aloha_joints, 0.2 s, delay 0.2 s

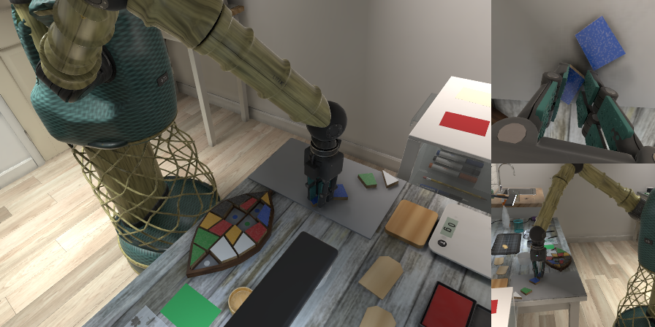R joints 128 20 21 98 -45 -43 -25, 780 -217 34, 0 0 -100, 86 -52 0, 22. Torso joints 532. Camera 868 -811 668, -34 68 -65, 93 36 -10
[2.241, 0.349, 0.363, 1.711, -0.779, -0.749, -0.438, 0.20, 0.532]

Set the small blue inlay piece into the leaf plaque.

[2.262, 0.352, 0.367, 1.713, -0.768, -0.769, -0.445, 0.15, 0.532]
